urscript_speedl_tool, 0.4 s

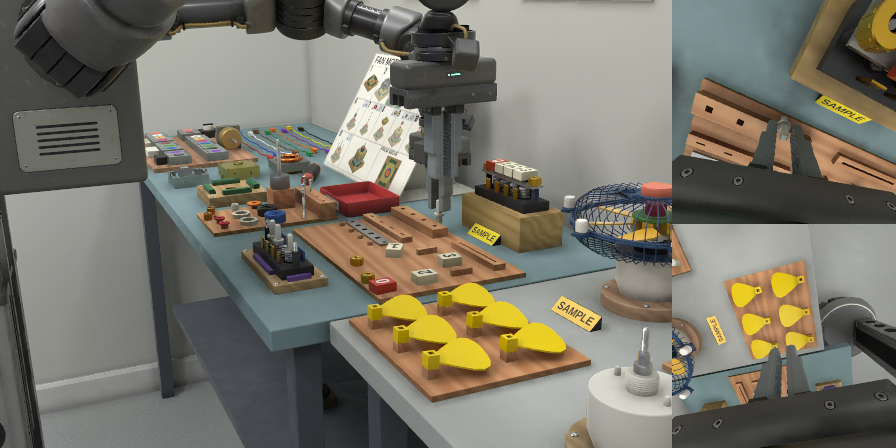R 116 201 901, 0 100 0, -93 0 -37, 8. L 170 370 1369, 0 100 0, 57 0 -82, 18. Base. Camera 1274, -1 28 96, 100 3 0

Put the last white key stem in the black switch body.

speedl(in_tool([0.000, 0.000, 0.000, 0.00, 0.00, 0.00]), a=5) # right
rq_move(234) # right
speedl(in_tool([0.000, 0.000, 0.000, 0.00, 0.00, 0.00]), a=5) # left
rq_move(255) # left
set_base([0.000, 0.000, 0.000])
